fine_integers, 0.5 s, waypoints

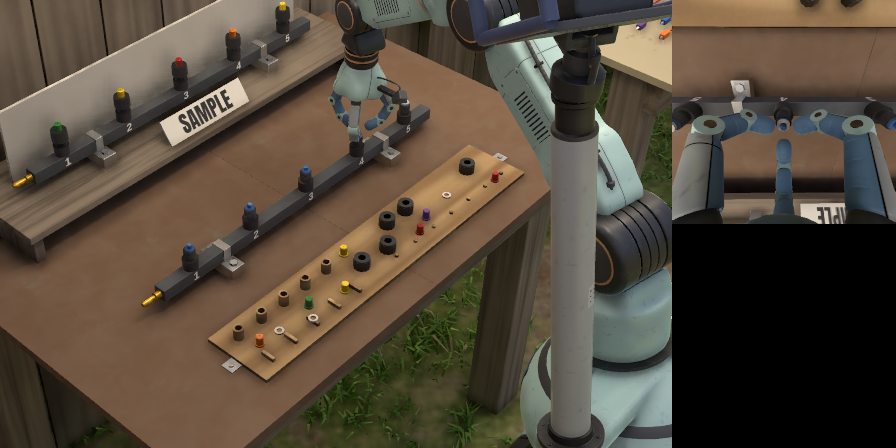R 564 -139 900, 0 0 -100, 50 87 0, 23, tips 0 -20 132, 17 10 133, -17 10 133. Base. Camera -495 1148 2109, 49 -57 -65, -75 -66 2
56410,-13923,89953,8078,30358,75,2304,0,-1994,13218,1679,962,13278,-1673,953,13279,0,0,0

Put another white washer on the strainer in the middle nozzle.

41837,-18539,86480,8082,30365,78,2268,0,-1992,13219,1682,952,13287,-1676,944,13287,-16,14,0
